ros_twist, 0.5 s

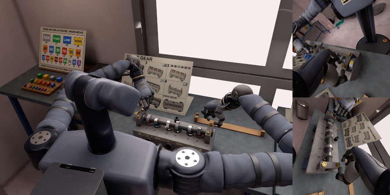R 458 -291 163, 0 0 -100, 61 79 0, 10, tips 18 28 107, 17 64 109, 7 43 67, -10 40 60, -22 41 54. L 517 32 163, 0 0 -100, 75 67 0, 11, tips 19 -28 107, 17 -65 108, 7 -43 67, -10 -41 59, -22 -41 54. Base. Camera -350 -263 874, 78 25 -58, 25 -97 -8

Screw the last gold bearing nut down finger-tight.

right_twist: {linear: {x: 0.019, y: -0.019, z: 0.019}, angular: {x: 0.00, y: 0.00, z: 0.00}}
right_gripper: {position: 0.010}
right_thumb: {thumb_x: 0.000, thumb_y: 0.002, thumb_z: 0.001}
right_index: {index_x: 0.001, index_y: -0.001, index_z: -0.002}
right_middle: {middle_x: 0.000, middle_y: 0.001, middle_z: 0.007}
right_ring: {ring_x: 0.000, ring_y: 0.000, ring_z: 0.006}
right_little: {little_x: 0.001, little_y: -0.004, little_z: 0.010}
left_twist: {linear: {x: 0.024, y: 0.011, z: 0.019}, angular: {x: 0.00, y: 0.00, z: 0.00}}
left_gripper: {position: 0.010}
left_thumb: {thumb_x: -0.002, thumb_y: 0.000, thumb_z: 0.000}
left_index: {index_x: 0.001, index_y: 0.004, index_z: 0.000}
left_middle: {middle_x: -0.002, middle_y: -0.001, middle_z: 0.007}
left_ring: {ring_x: 0.000, ring_y: 0.003, ring_z: 0.012}
left_little: {little_x: -0.001, little_y: 0.002, little_z: 0.006}
cmd_vel: {linear: {x: 0.000, y: 0.000}, angular: {z: -0.002}}
